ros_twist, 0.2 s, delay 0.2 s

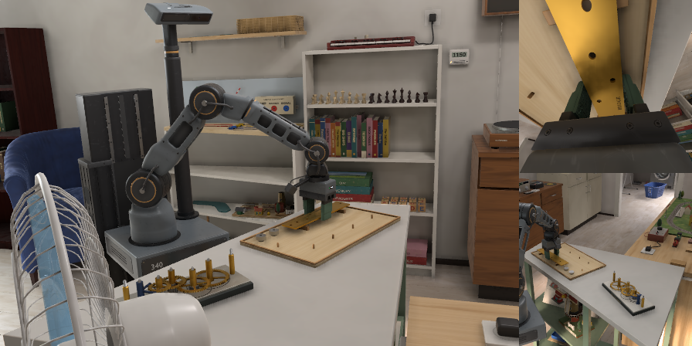R 382 383 27, -1 -1 -100, -98 -22 1, 50. Base. Camera 1493 -548 512, -81 53 -24, 56 83 -5

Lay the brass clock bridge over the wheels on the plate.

twist: {linear: {x: 0.031, y: -0.054, z: 0.206}, angular: {x: -0.01, y: 0.00, z: -0.04}}
gripper: {position: 0.040}
cmd_vel: {linear: {x: 0.000, y: 0.000}, angular: {z: 0.00}}
